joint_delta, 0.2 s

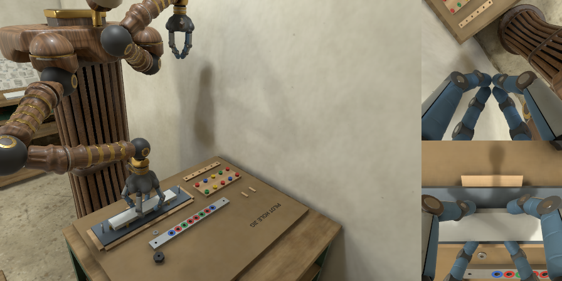R joints 53 83 -117 132 65 -76 50, 458 -187 72, 0 0 -100, 84 55 0, 76, tips 0 -48 178, 47 -1 178, -2 47 178, -49 1 178. L joints -61 107 31 135 -148 -112 -6, 289 252 622, 0 0 -100, 0 -100 0, 10, tips 0 14 179, 14 0 178, 0 -15 179, -14 0 178. Torso joints 416. Base. Camera 1169 -782 867, -49 74 -46, 82 57 4

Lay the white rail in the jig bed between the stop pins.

R499497496497496501500485t499515494i481513493m514480492r520487493 L500500500500500500500499i500500500m500500500r500500500 B500500500
